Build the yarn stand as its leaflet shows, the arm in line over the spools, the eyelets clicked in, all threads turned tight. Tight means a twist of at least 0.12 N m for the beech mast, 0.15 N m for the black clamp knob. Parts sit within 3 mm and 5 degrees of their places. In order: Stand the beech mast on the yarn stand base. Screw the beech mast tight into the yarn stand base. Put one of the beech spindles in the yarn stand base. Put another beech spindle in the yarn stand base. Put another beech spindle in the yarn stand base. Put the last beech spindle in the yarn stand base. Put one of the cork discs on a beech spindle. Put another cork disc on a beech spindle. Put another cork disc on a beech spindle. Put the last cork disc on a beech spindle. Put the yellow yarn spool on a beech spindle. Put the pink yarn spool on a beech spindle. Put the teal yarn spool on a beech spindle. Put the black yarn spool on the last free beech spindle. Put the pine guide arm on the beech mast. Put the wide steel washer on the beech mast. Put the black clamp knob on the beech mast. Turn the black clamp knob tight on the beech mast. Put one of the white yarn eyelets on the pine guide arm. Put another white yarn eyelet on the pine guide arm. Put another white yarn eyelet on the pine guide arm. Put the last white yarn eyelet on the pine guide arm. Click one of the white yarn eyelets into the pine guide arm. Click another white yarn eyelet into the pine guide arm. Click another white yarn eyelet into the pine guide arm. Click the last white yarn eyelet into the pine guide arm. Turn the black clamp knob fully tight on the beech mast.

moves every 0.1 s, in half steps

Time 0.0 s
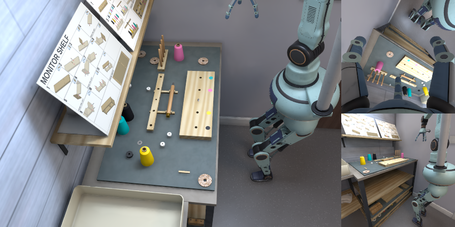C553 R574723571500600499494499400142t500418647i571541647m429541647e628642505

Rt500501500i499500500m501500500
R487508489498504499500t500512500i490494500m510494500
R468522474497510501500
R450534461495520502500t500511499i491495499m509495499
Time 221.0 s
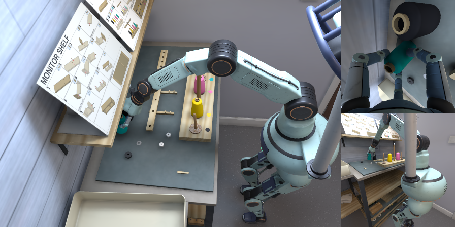C553 R424779454439579493574553458045t500471645i526513645m472517646e535683445

R577462528
R587462535499500497500
R589464541
R587466544499500497500
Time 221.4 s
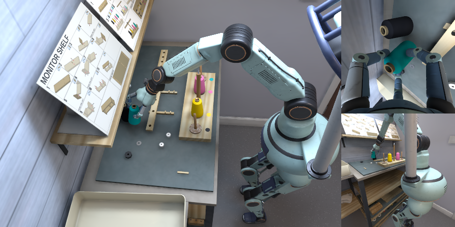C553 R442771461440579492574552458045t500471645i526513645m472517646e547669447

R588466547i483496494m519486491
R587468551
R585470554
R581470557
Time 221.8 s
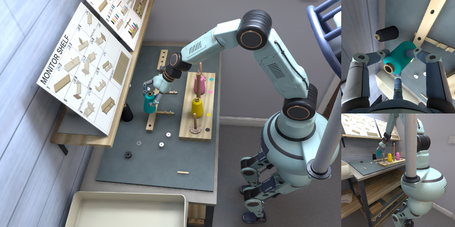C553 R461763472440580492574552457045t500471645i525514645m470516646e561659449

R581470561501500498500
R578470564
R577470566i485496495m521486491
R576470568502500501500
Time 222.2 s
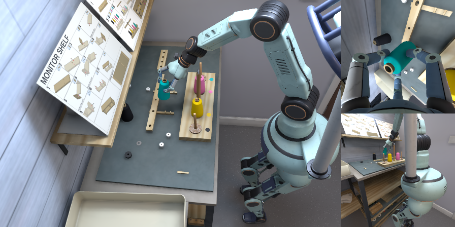C553 R478756486440580493574552458045t500471645i524514645m470516646e572653451

R575470569
R574470569
R574472569
R574470567
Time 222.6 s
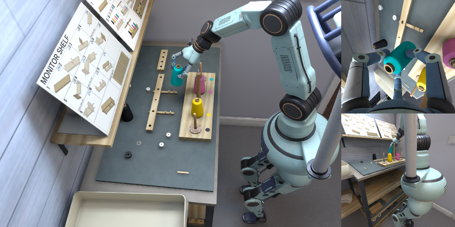C553 R495750502439579493574553458045t500471645i524514645m470516646e580649453

R574470567502500501500
R575470565
R575470561
R564474551
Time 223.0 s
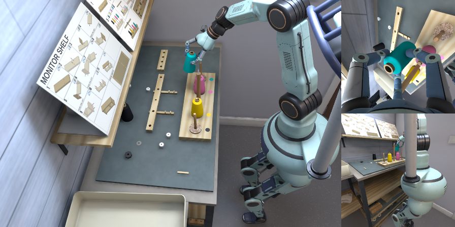C553 R509744514439579493573554458045t500471645i524514645m470516646e586648455

R547482536
R526494519
R510498507498500499500
R502500501t499511496i485497495
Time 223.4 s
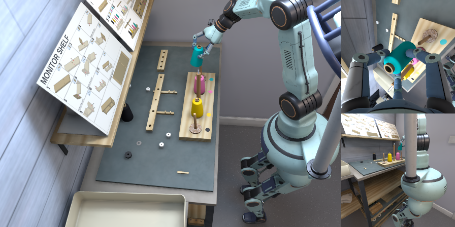C553 R518741521439579493573553458045t500471645i524514645m470516646e588648456

hold
hold
R498498499503500495500
R499498497505500489500
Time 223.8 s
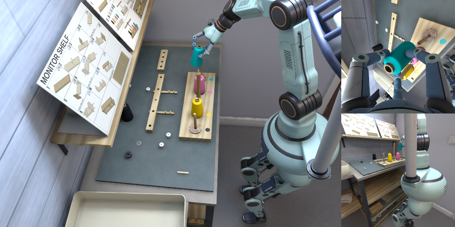C553 R518741521440580493574552458045t500471645i524514645m470516646e588648456

R498498495508500484500
R498498495510500483500
R498498495509500486500t499511496i487497495m522487490
R500498496505500489500
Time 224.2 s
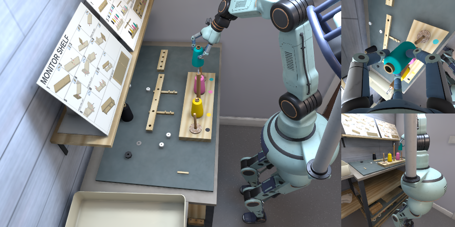C553 R518741520450586499580546462045t500471645i524514645m470516646e588647453

hold
hold
hold
R509508518
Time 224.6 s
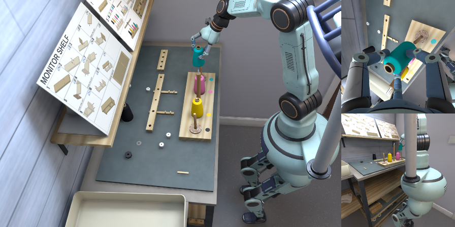C553 R518741520452588500581544462045t500471645i524514645m470516646e588647452

R517516535
R516518532
R511518519
R504514506
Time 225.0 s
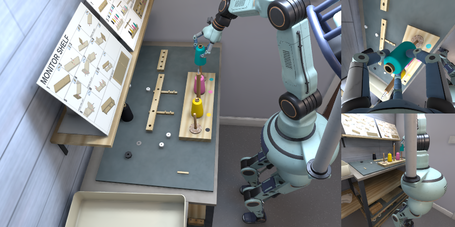C553 R521744526452588499581544462045t500471645i524514645m470516646e586649457

R502512501
R500510500
R500508500
R500506500
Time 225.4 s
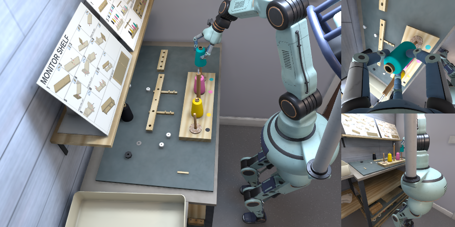C553 R521747526452588499581544462045t500471645i524514645m470516646e586649458

hold
hold
hold
R503522499
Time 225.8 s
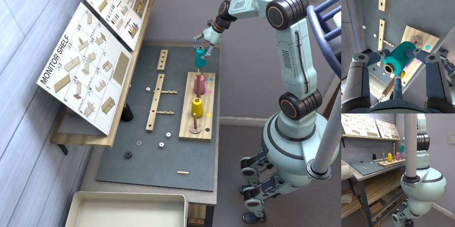C553 R522748526452588500581545462045t500471645i524514645m470516646e586649458

R503548499
R502566501
R502576501
R502578501
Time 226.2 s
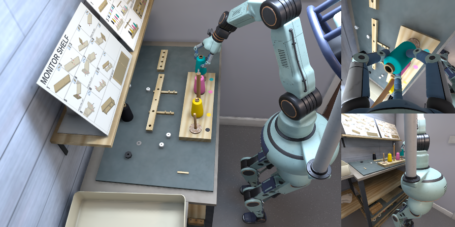C553 R522763526452588499581544462045t500471645i524514645m470516646e582652464

R504570502
R504552502
R502532501
R501514498
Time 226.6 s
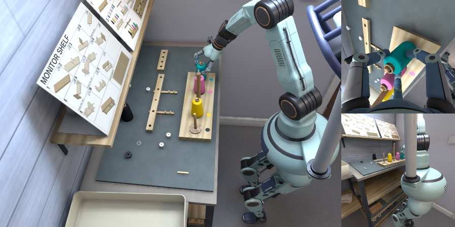C553 R522773526452588499581544462045t500471645i524514645m470516646e579656470

R501504498
Rt499511497i487498496m523487490
hold
Rt499508497i491498497m518490493
R500500500t500503499i497499499m506497498
Rt500499500i501500500m499500500
R502498501t500497500i503502500m497501500
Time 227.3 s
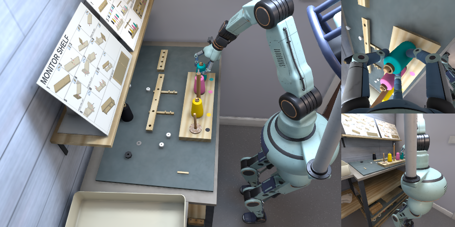C553 R523773526452588500581544462048t500469646i525514645m468517647e579656470

R504494502t500495500i504503500m496502500
R513482502t500485501i513508501m489507500
R523470502t500486501i513507501m492506500
R534458503t500490501m495504500
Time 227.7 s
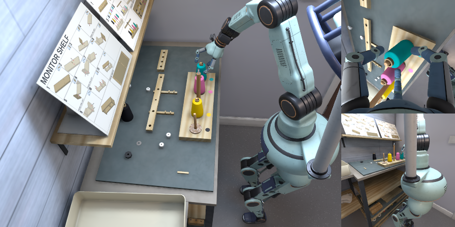C553 R526768527452588500581545462072t500456647i536521646m460522647e581654468

R539450503
R520452496499498502500
R491460487498496504500
R457460475497496505500
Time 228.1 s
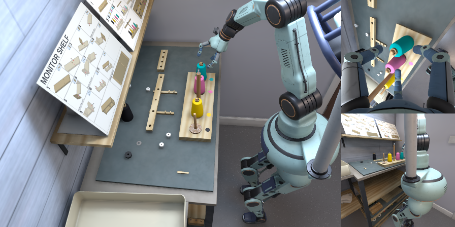C553 R528758525450587498581546463076t500454647i539522646m460523647e586651463

R431460464497496505500
R413466458497496505500
R404474454497496505500
R402486455
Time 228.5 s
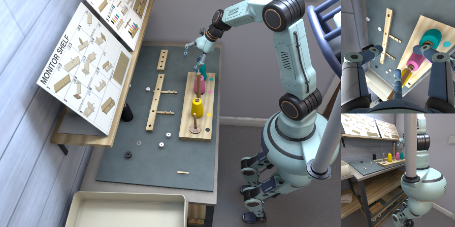C553 R511751517447585496580548464076t500454647i539523646m460523647e583650458

R401496457500500504500
R403506458
R402510455
R404516454499500502500
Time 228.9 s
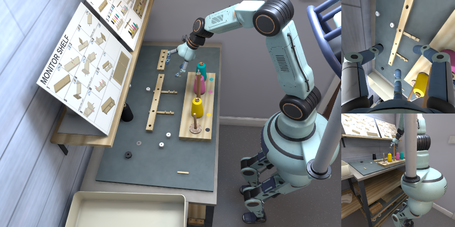C553 R487752505446584496580549464076t500454647i539522646m460523647e575653457

R404520454
R407524453498502504500
R408526451
R410528448498502504500
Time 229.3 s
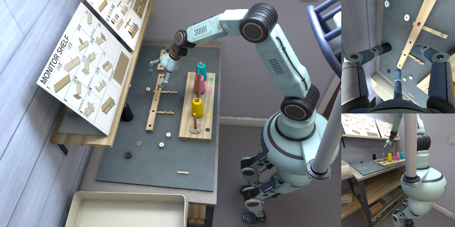C553 R466758494445584495579549463076t500454647i539522646m460523647e564658457

R411530446497504505500
R413532445497504505500
R415532446497502505500
R414534443495502506500
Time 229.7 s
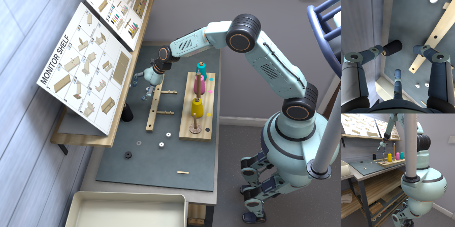C553 R449764483443582495577551461076t500454647i539522646m460523647e552667455

R421534447494502508500
R437534456497502507500
R456530472497500505500
R477516487498500504500
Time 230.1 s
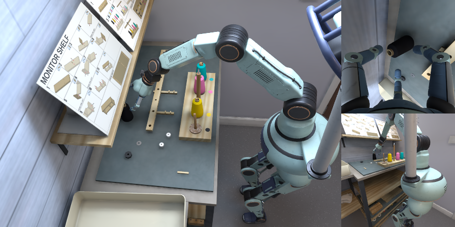C553 R435772473440579493574553458076t500454647i539522646m460523647e543675453

hold
hold
hold
R488516501
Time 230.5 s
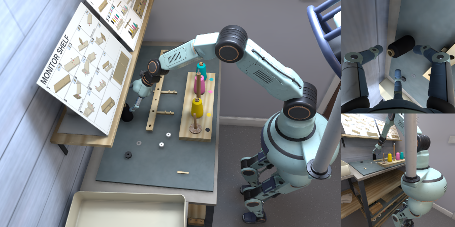C553 R434772473439579493574553458076t500454647i539522646m460523647e542676453

R475534501
R468544498
R466544497
R474532499
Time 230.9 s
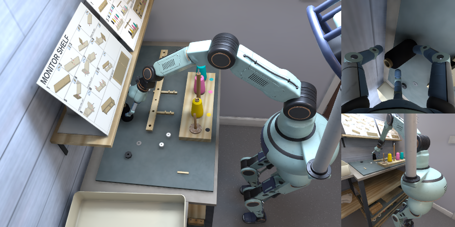C553 R428780473440579493574553458076t500454647i539522646m460523647e536684454

R485520499
R492510498
hold
hold
hold
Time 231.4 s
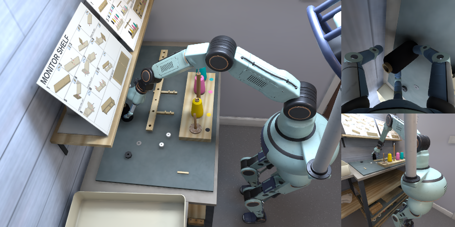C553 R426783472439579493574553458076t500454647i539522646m460523647e534687454

Rt500512500i490494500m511494500
hold
Rt500512500i490494500m511494500
Rt500513500i490494500m511494500
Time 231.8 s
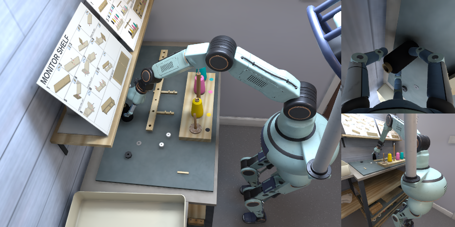C553 R426783472439579493574553458053t500466647i530517646m470517647e534687454

Rt500503500i498499500m502499500
Rt500504498i494497498m507496497
Rt500509495i486492494m515491493
Rt500516493i479489491m522488490
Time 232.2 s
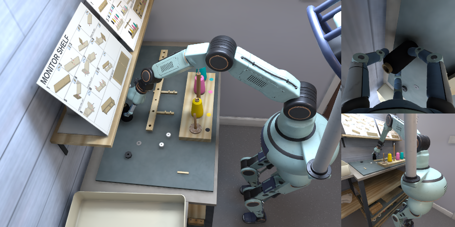C553 R426783472439579493574553458049t500469646i529516646m471516646e534687454

R502492501t500514495m520489492
R502480501
R509472495503492499500m520489492
R525466490507484495500
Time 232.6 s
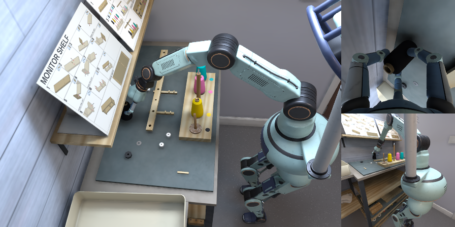C553 R427779472440580492576553462046t500470645i528515646m472517646e536685454

R539464483509476491500i481491492
R548464479510468489500
R552466476509466486500
R552468474509466486500
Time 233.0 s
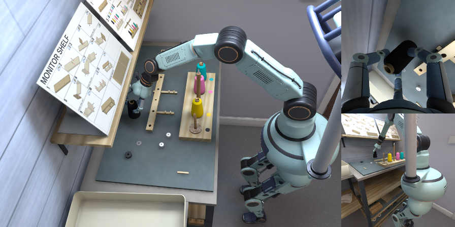C553 R438771467450585485586548485046t500471645i528515646m472517646e542676452

R553470472508464488500
R556470471505462489500
R558470472505464489500
R555470473505464489500
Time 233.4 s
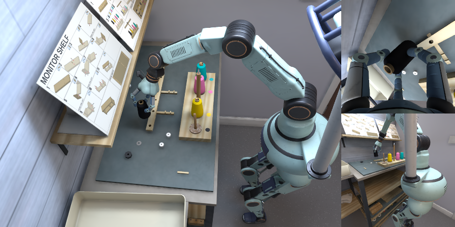C553 R451764461462590477590542511046t500471645i528515646m472517646e548669450

R556470471503462490500i480492492m520488492
R556470471501462489500
R558470472500462491500
R555470473497462492500
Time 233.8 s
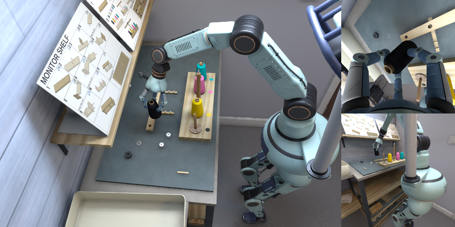C553 R464758454475592469586536537046t500471645i527516646m471516646e554664449

R557472474497462492500
R556472476496464494500
R558472477494464495500
R560474478492462494500
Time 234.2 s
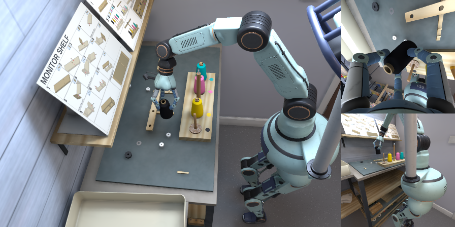C553 R477752449489591461573534559046t500471645i527516646m471516646e559659447

R560474478491462496500
R559474479491462496500
R560474482490462497500
R561476485487464498500
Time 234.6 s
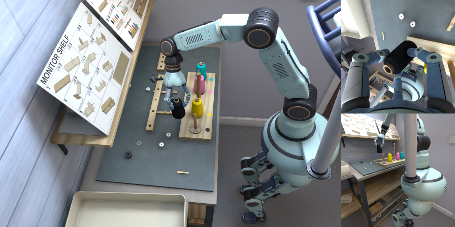C553 R491746445503588453555538575046t500471645i527516646m471516646e564656446

R560476487486464498500t500511497i480493492
R559480488486464498500
R562482492485466499500
R560484495484468501500
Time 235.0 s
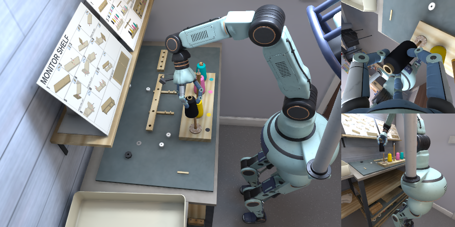C553 R505741442516583446534547582046t500471646i527516646m471516646e568654446

R552490498484470501500
R539500503488478501500
R522504504493488501500
hold
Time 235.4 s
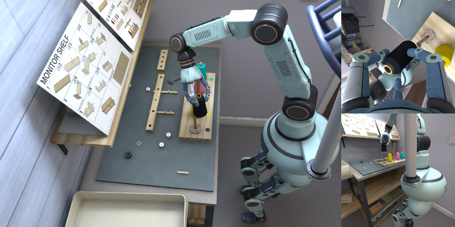C553 R512741443522579442522553582046t500471646i527516646m471516646e570653446

R502500501499498497500
R500500500
R500500500500500500500
R495502502504500502500
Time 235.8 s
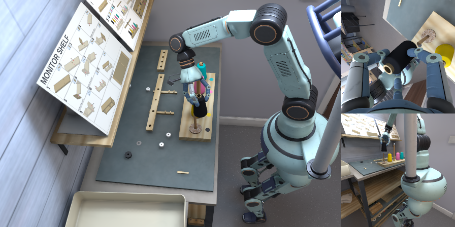C553 R513741443523578442522553582046t500471646i527516646m471516646e569653446

R485508504510500507500
R478512505514500509500m521490491
R479510503514500509500
R486510502510500507500
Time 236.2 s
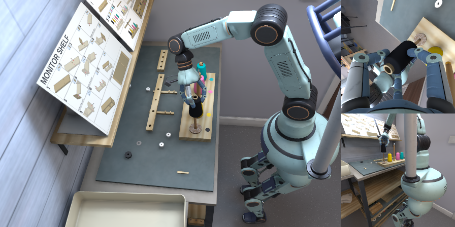C553 R508743444518585450519547586046t500471646i527516646m471516646e569653445

R493510501
R497512501
R500512500
R502510501
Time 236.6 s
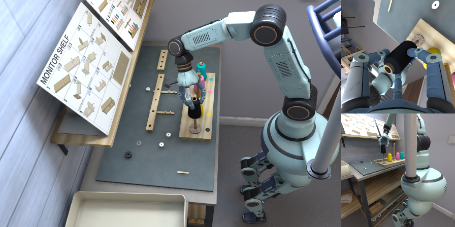C553 R508746444518585451518546587046t500471646i527516646m471516646e569653445

R502510501
R500508500
hold
hold
hold
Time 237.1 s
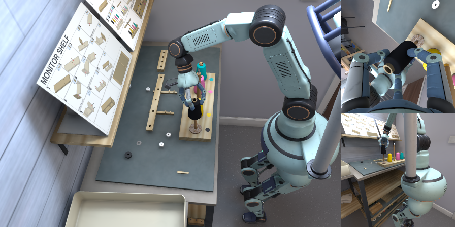C553 R508747444518585451518546587046t500471646i527516646m471516646e568653445

R500522500
R502548501
R502568501i479493491m522490491
R503576499
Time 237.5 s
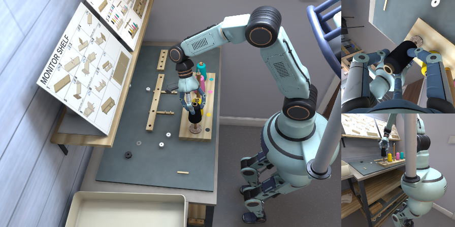C553 R508756444518585451518546587046t500471646i527516646m471516646e565656447

R503578499
R503570499
R503552499m521490492
R502532501
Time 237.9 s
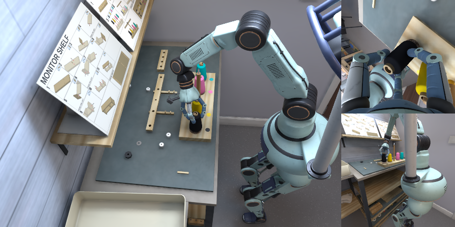C553 R509772444518585451518546587046t500471646i527516646m472517646e558660449

R500514500
hold
hold
Rt500505499i490496497m511495497
R499500502t500500499i499500500m501500500
